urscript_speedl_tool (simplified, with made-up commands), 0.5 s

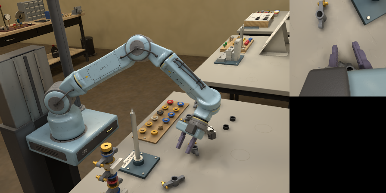R 103 608 796, -48 77 -42, -66 0 75, 34. Base. Camera 666, -4 43 90, 100 9 0

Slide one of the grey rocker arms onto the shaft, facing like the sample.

speedl(in_tool([0.085, -0.081, 0.067, -0.05, 0.00, 0.05]), a=5)
rq_move(134)
set_base([0.000, 0.000, 0.000])
